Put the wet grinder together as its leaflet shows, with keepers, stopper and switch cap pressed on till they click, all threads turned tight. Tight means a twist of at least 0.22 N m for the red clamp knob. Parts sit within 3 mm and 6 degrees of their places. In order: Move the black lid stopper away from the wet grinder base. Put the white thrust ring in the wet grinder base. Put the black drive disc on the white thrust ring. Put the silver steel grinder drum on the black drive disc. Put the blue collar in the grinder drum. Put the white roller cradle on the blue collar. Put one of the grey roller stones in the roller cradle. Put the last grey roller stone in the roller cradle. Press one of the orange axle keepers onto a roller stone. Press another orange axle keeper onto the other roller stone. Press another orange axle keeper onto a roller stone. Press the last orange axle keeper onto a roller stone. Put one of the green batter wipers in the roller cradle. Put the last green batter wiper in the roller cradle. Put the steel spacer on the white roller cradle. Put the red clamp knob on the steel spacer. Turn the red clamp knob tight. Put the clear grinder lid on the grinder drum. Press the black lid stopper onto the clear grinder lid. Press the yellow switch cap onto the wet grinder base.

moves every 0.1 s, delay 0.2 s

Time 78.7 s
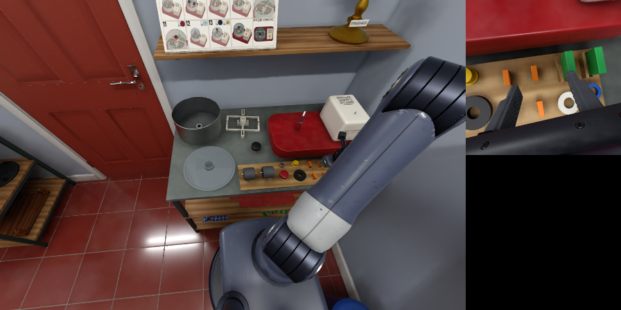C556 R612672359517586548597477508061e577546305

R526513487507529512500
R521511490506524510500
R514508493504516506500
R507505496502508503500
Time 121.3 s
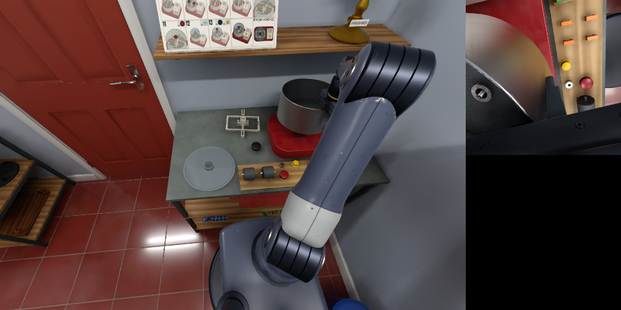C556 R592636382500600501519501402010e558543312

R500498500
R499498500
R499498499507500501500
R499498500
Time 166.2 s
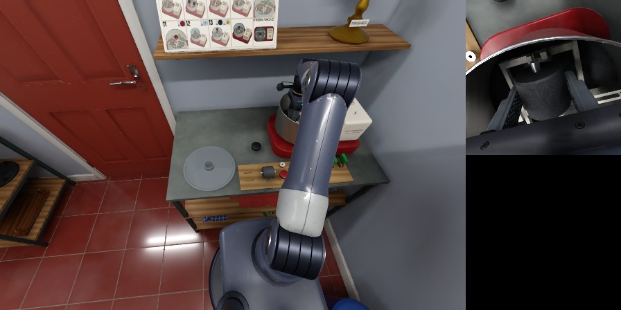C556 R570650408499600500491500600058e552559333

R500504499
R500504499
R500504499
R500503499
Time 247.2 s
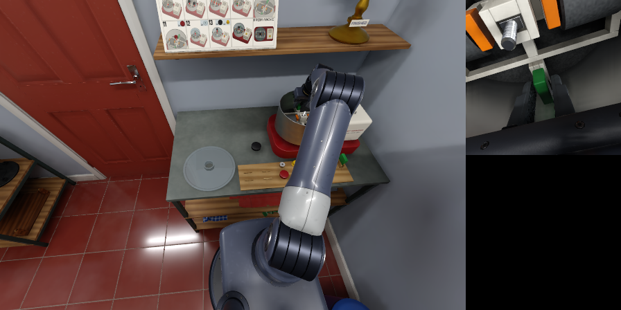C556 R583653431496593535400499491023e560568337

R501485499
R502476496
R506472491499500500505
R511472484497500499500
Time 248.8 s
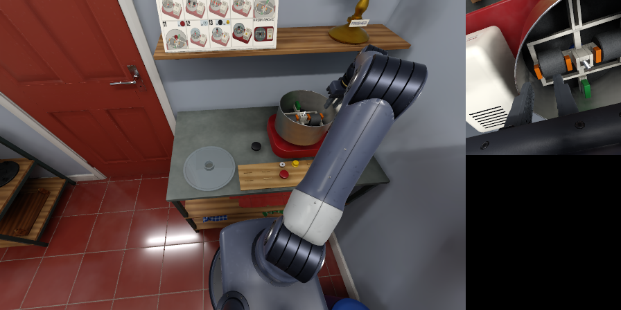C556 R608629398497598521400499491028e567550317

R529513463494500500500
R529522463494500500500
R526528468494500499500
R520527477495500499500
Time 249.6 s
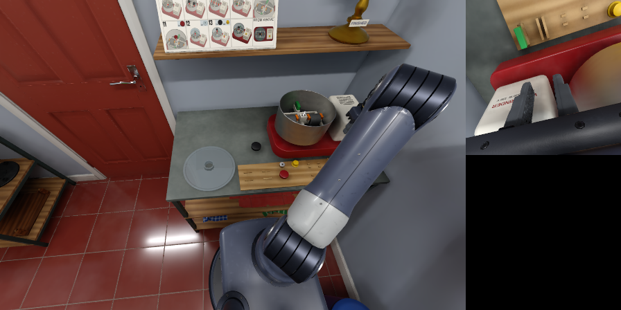C556 R626647377499600507400499492028e577553314

R515538482496500499500
R514541483496500499500
R510536488
R505524493499500500500
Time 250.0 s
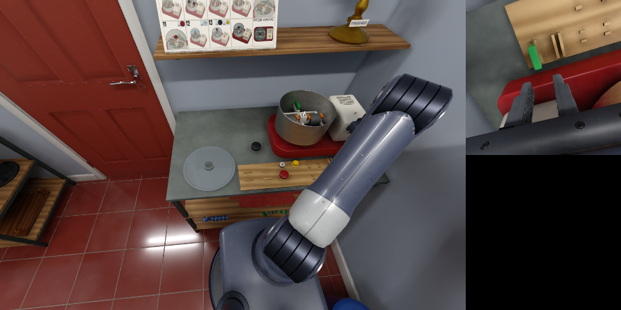C556 R633665369499600501400499492028e584560317

R501514496
hold
hold
hold
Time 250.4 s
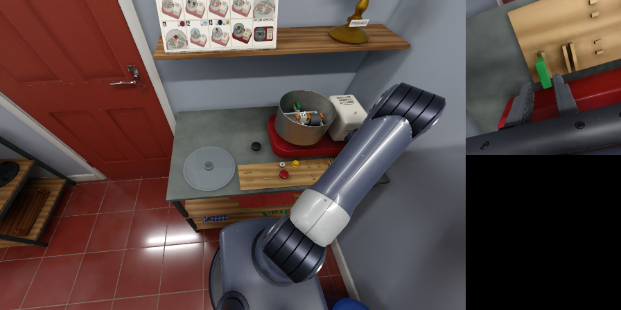C556 R634671368499600500400499492028e586564318

hold
R500500500
hold
R499504499
R499510499
R499517500
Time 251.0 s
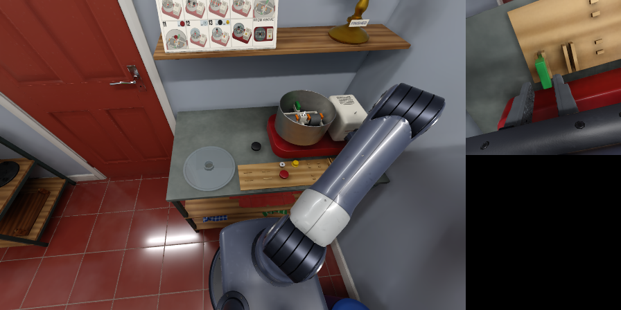C556 R634671368499600500400499492028e587565318

R499521500499499499500
R499520500
R500514500
R500507499
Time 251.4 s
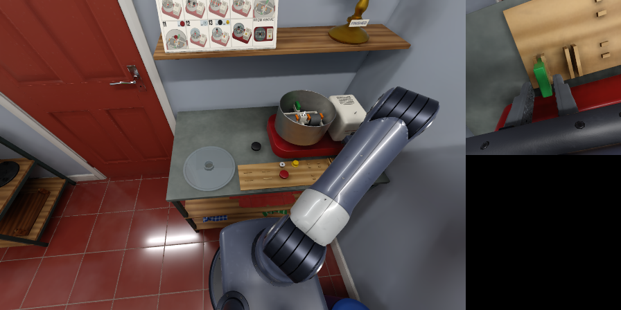C556 R634679368500600499400500491028e588569321

hold
hold
R499499499501500500472
hold
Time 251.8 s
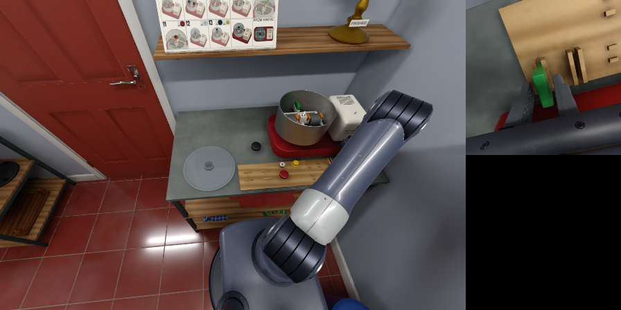C556 R634682368500600499400500491028e589571321

hold
hold
hold
hold
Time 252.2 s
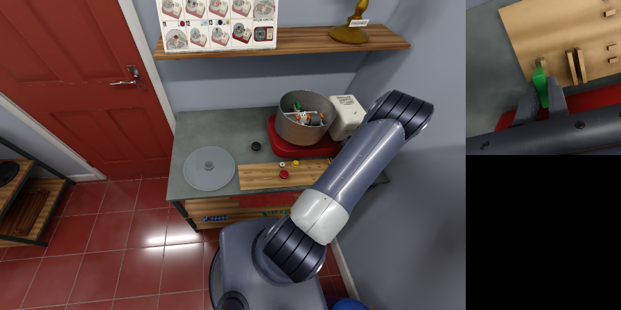C556 R634682368500600500400500491013e589570321

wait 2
R500492500
R500485500
R500477500
R499473499
R499470499
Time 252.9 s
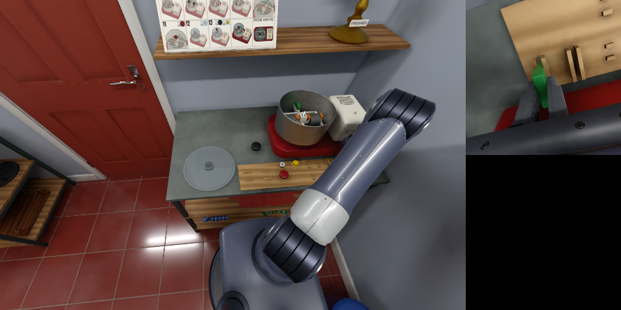C556 R634678368500600500400500491013e588567320

R499470500
R499468500
R499468500
R498466501
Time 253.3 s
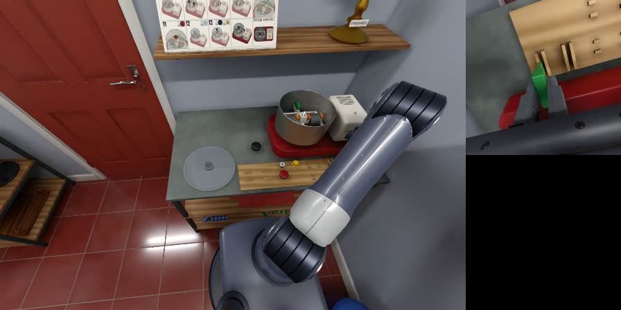C556 R634665369500600500400500491013e584561316

R497466501
R497464501
R496463501
R494463502
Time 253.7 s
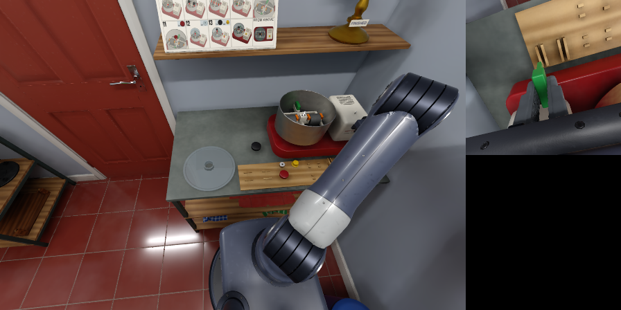C556 R633650369500600500400500491013e581555313

R493461503
R490461504
R487460506
R480462508
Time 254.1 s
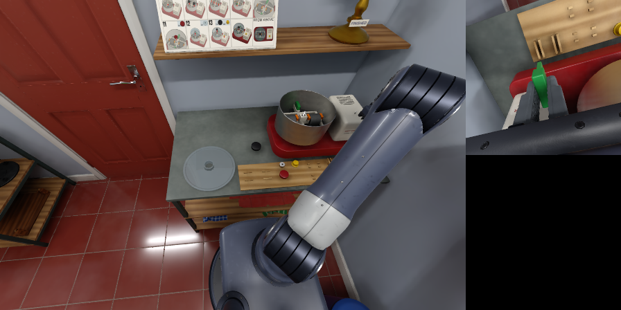C556 R630631371500600500400500491013e576549310

R475467510
R476479510
R479490509
R481497508500501500500
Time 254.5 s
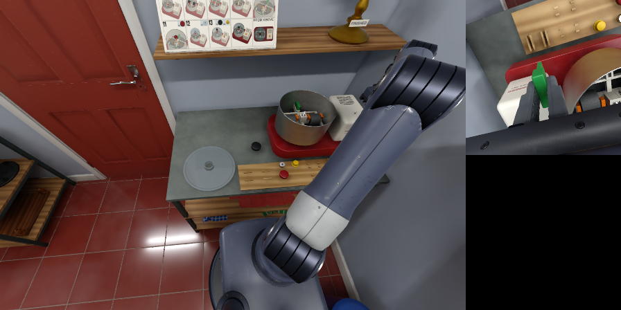C556 R622618374500600500400500491013e570545309

R479499508
R471500512501500500500
R464501515
R468502514
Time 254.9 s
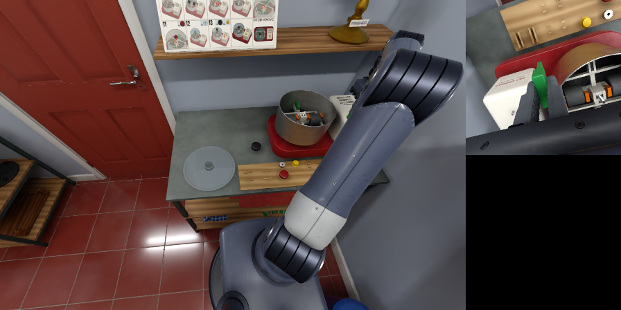C556 R612617378500600500400500492013e565543310

R475503510
R481505508
R484507507
R484508506
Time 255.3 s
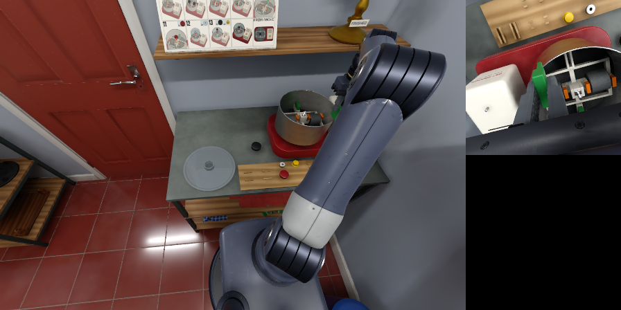C556 R598619385500600500400500492013e560543312

R483508505501500500500
R484510505
R486514505
R488524504
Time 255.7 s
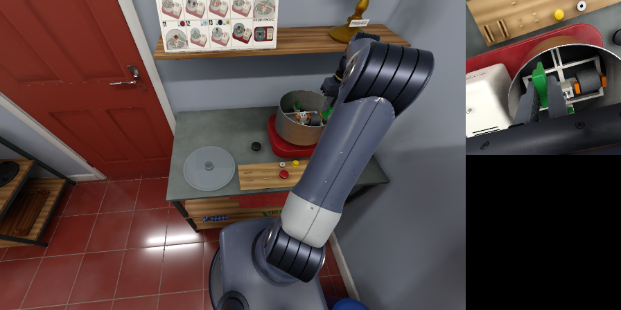C556 R591623387500600501400500492013e557543313

R490533502
R493535501
R497530500
R499524499
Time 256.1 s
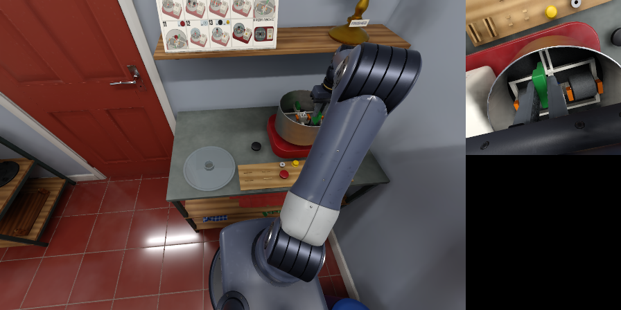C556 R587635389500600501400500492013e557545317

R500517499
R500508499
hold
hold
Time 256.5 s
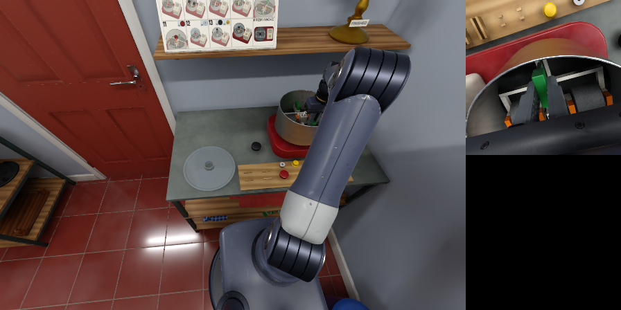C556 R587644389500600501400500492013e558548319

R500499499500500499500
R499499500501500499500
R499500500502500499500
R500502499
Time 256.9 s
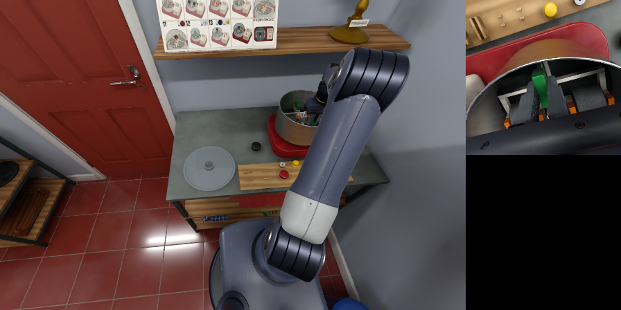C556 R587644389501600501400501492013e558547319

R500504498
R500505499
R500505499
R500505499
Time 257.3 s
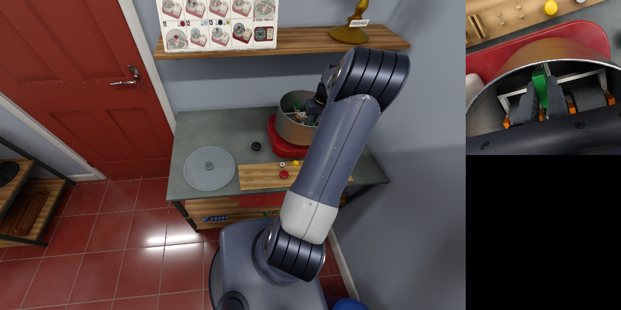C556 R587646389502600503400502492013e558547319

R500506499
R500499499
hold
hold
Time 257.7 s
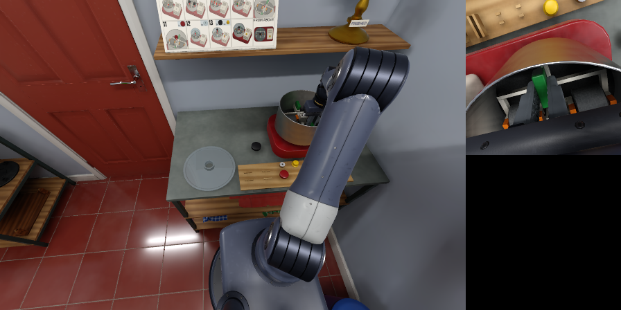C556 R587647390502600503400502492013e558547320

hold
hold
hold
R500500500
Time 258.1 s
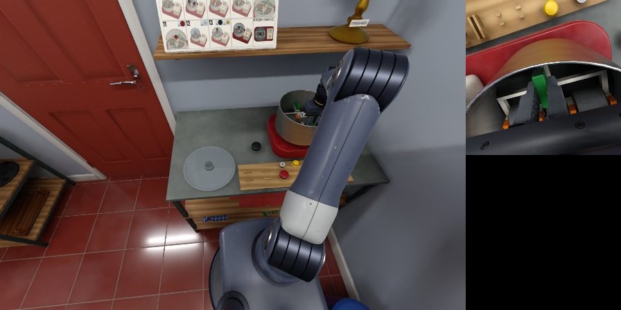C556 R587646389502600502400502492013e558548319

R499500501
R499501501
R498501501
R498501500501500500500
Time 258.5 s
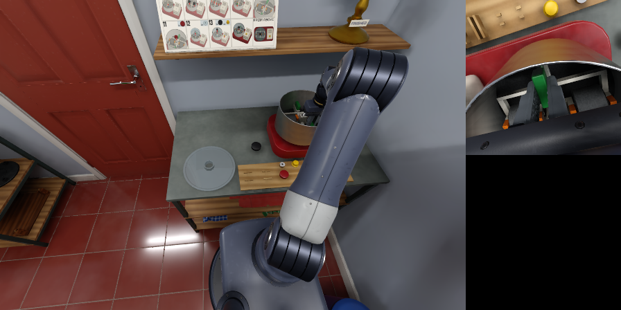C556 R587647389502600502400502492013e558548320

R499501500
hold
R501500500
hold
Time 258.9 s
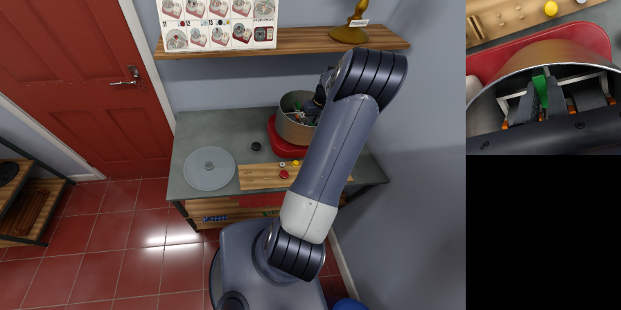C556 R586647389502600502400502492013e557548320

R501501501
hold
hold
R500499502
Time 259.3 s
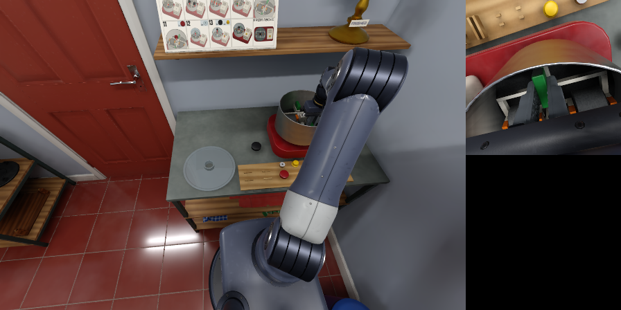C556 R587647389502600502400502492013e558548320

R499499502
hold
R499499501
R499500501
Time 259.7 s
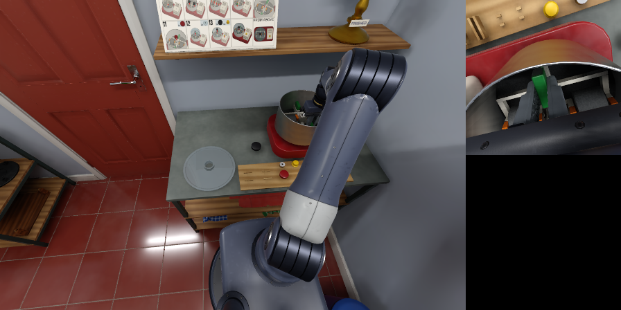C556 R587647389502600501400502492013e558548320

R499502501
R500504501
R500505501
R500504501
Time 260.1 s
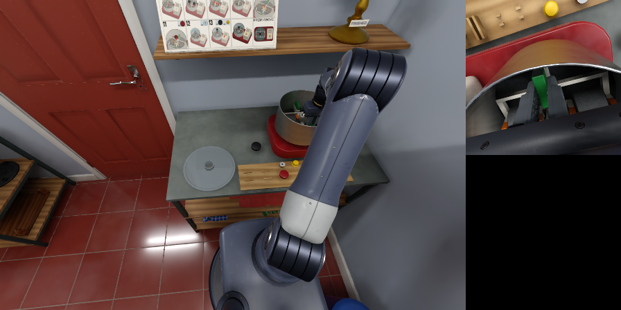C556 R586648389502600502400502492013e558548321

R500504501
R500505501
R500505501
R499505501
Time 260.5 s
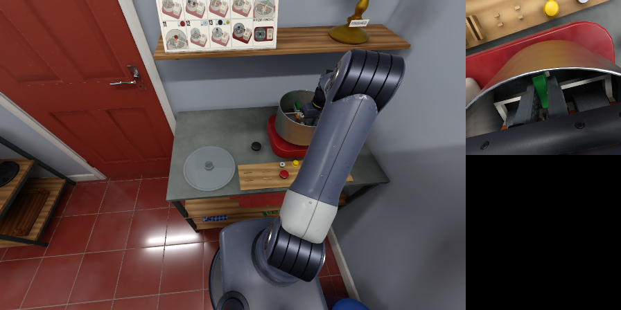C556 R587650389502600502400502492013e558549321

R499505501
R499505501
R500505501
R500505501
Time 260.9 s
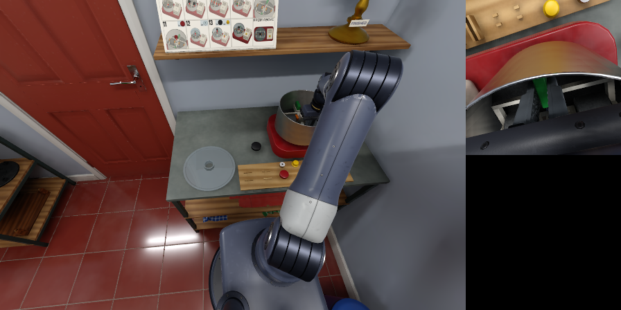C556 R586653389502600502400502492013e558550322

R500505501
R500504501
hold
hold
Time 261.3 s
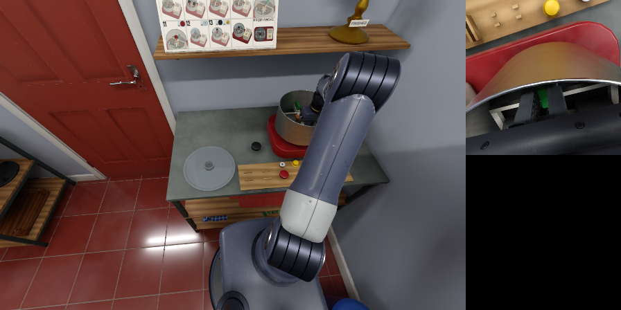C556 R587655389502600502400502492013e559551323

hold
R501500501501499500500
R501500501501498500500
R501500501
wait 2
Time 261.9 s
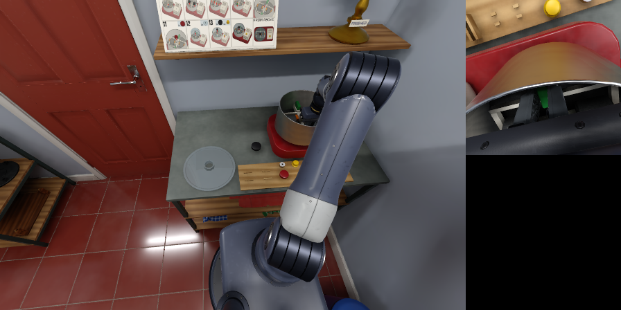C556 R587655389502600502401502490013e559551323

R500500500500500500500
hold
hold
hold
R500499499
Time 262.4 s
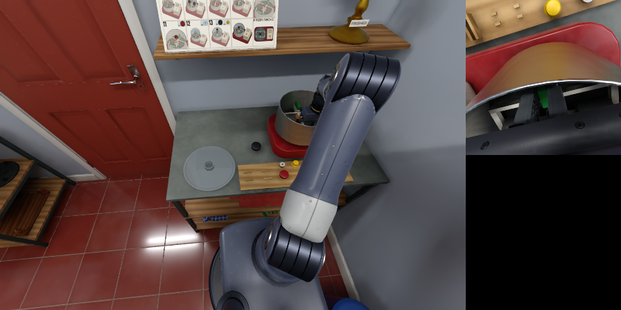C556 R587655389501600502401502490013e559551323

hold
hold
hold
R500500500500500500510
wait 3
R500498499
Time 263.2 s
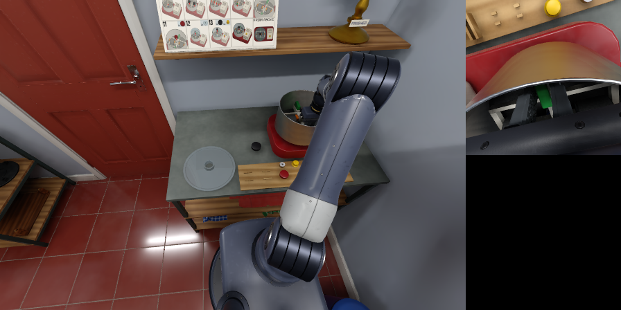C556 R587655389501600502401502490023e559551323

R500493499501500500500
R500487500
R500479500
R500473500
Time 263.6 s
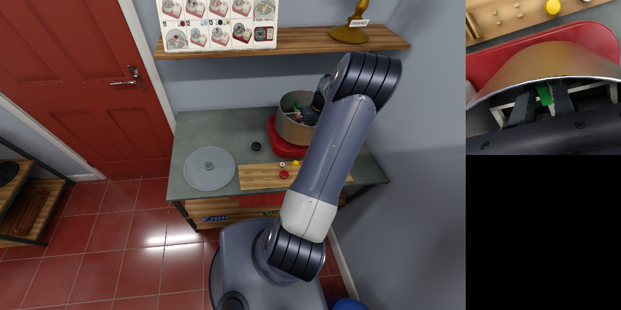C556 R587652389501600502401502490023e559550322

R499470498500499499500
R498468497
R496467494500498500500
R493467490500495500515
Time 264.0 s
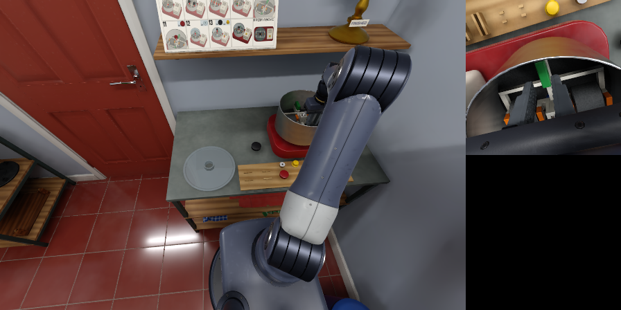C556 R586640389502600503401503489023e556545317

R487471483499491500500
R482478477499489500500
R482490476499489501500
R484501479499491501500
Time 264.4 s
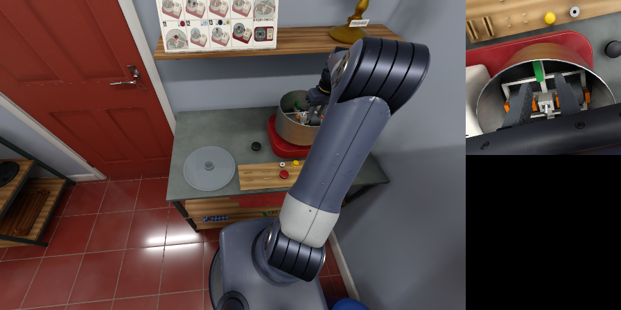C556 R580627381502600503403503475038e552538308

R487506483499492500500
R487508483499492500500
R482514478499489500500
R477519474499485500500
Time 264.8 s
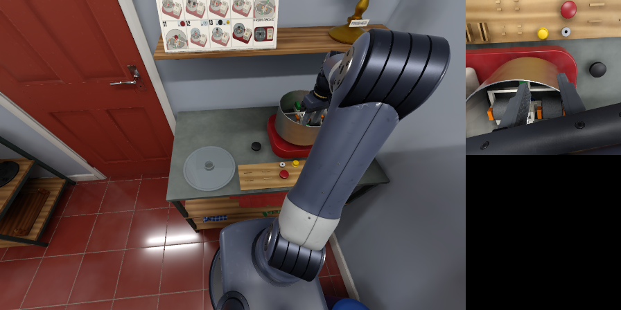C556 R575629374501600501407502464038e549534302

R478521476499485501500
R481521482499487501500
R487517491500491500500
R492514496500494500500
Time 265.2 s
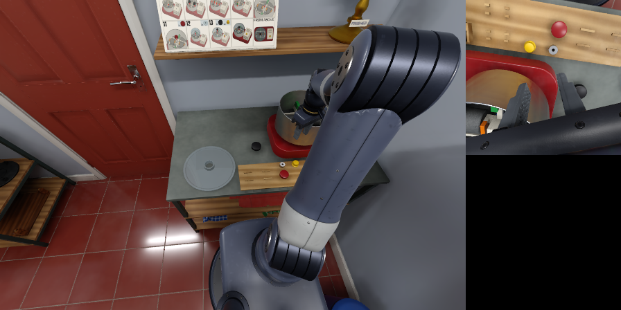C556 R566639365501600500416501445038e545532298

R494518499499493501500
R493523500499491501500
R495521500500492500500
R498517499500495500500
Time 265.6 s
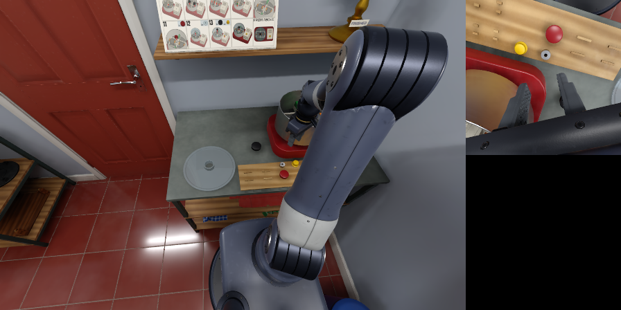C556 R562647364500600500423500436038e545534302

R500519499500496500500
R500526500500497500500
R500536500500498500500
R501542500500498500500
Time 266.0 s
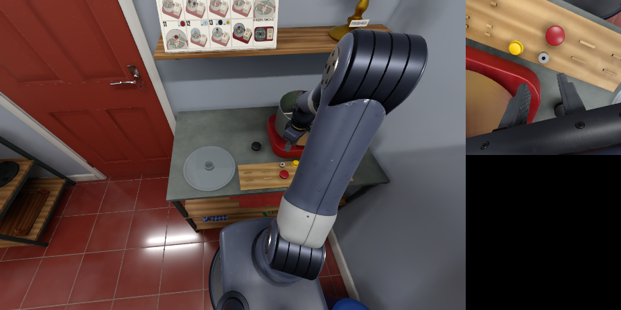C556 R561657364501600499428500431038e547537308

R501542499
R500537499
R500527499
R500516499
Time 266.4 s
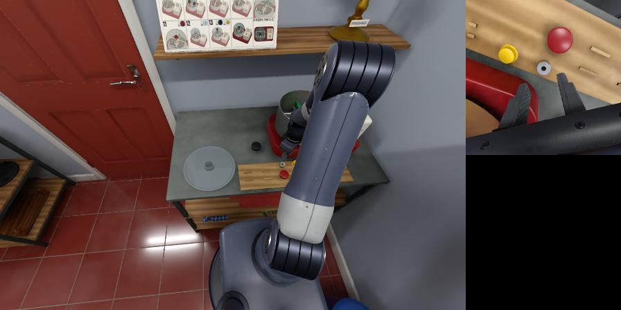C556 R562675364501600499429500429038e550546320

R500506499
R500501499
hold
hold
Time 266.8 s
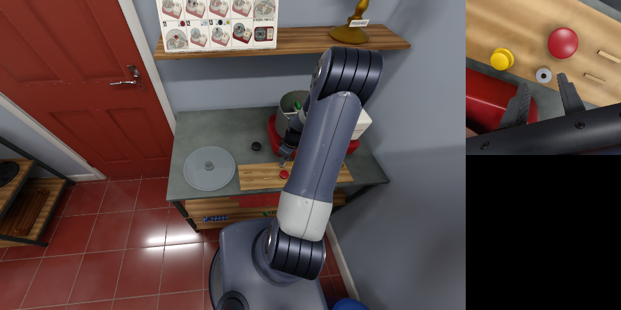C556 R562679364501600499429500429038e550548323

R500505500
R499512500
R499520501500499501500
R499523501
R499519500
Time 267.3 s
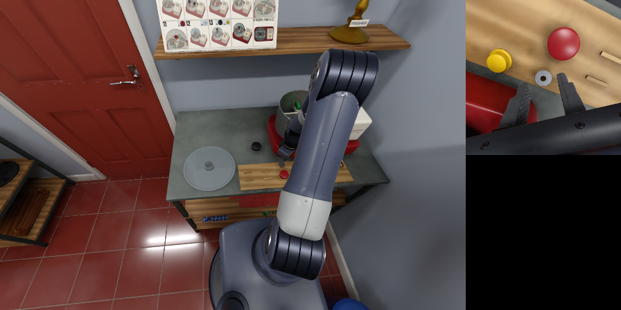C556 R561686364500600499430499429038e551552326

R499513500
R500506499
hold
hold
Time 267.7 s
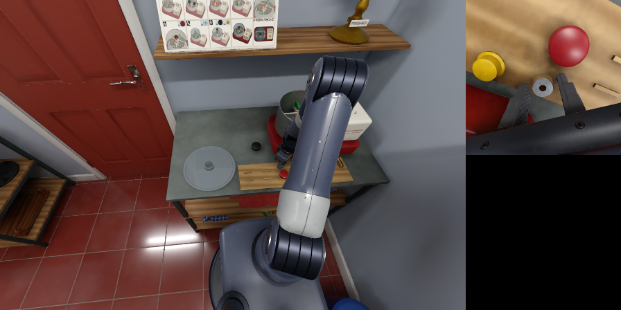C556 R561691365500600499430499429038e552556330

R500499500501500500475
hold
hold
hold
hold
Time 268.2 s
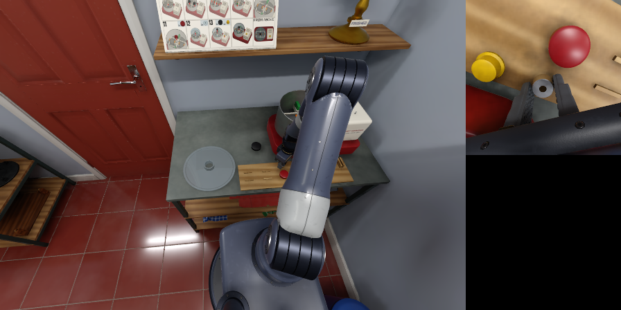C556 R561691365500600500430500429023e552556330

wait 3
R500494499
R500486499
R500478500
R501473500
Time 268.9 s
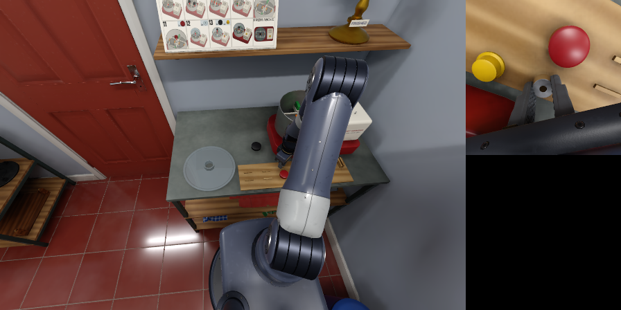C556 R561689365500600500430500429022e552554328

R501471499
R500469500
R500468500
R501467500499499500500
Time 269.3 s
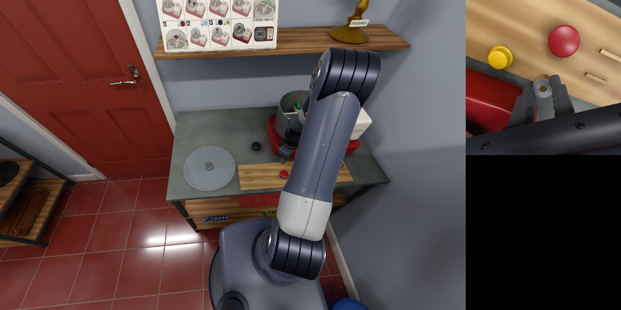C556 R561677365500600500430500429022e550546321

R501465501
R501464501500499500500
R501463502500498500500
R502461502500497500500
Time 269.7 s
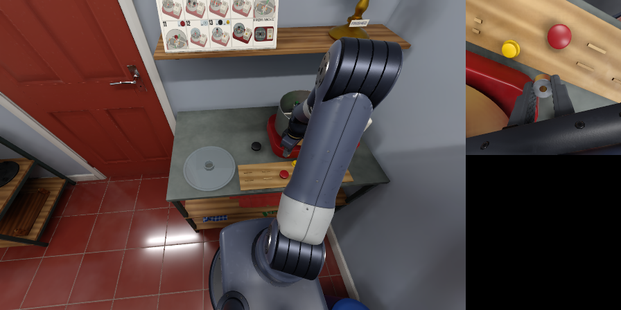C556 R561662365500600500430500428022e547539311

R503459504500495500500
R504460505500494500500
R505468506500494500500
R505476507500493500500
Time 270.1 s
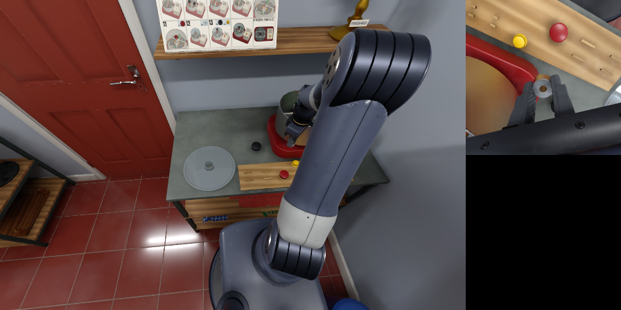C556 R563643367500600500436500423022e545534302

R505483508500491500500
R507486511500489500500
R511484521500483501500
R515482529500477501500
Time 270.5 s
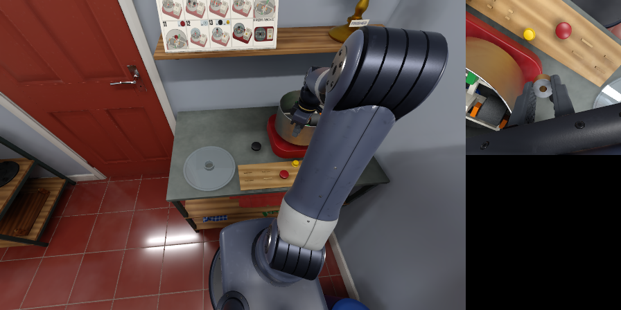C556 R565635370500600500445500416022e545533301

R515484530500477500500
R513487527500480500500
R511491524500483500500
R511493524501483500500
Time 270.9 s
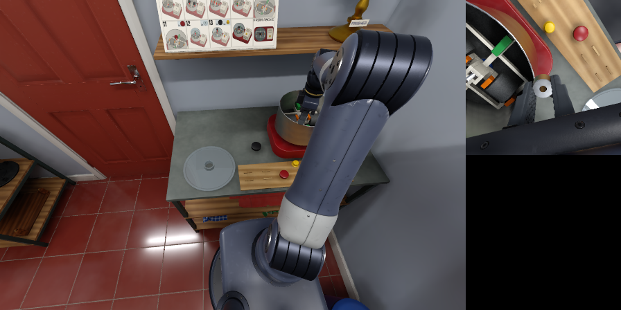C556 R571627384500600499478499403022e549538309

R514495530501479500500
R518497535500475500500
R517502531500478500500
R513505522501483500500
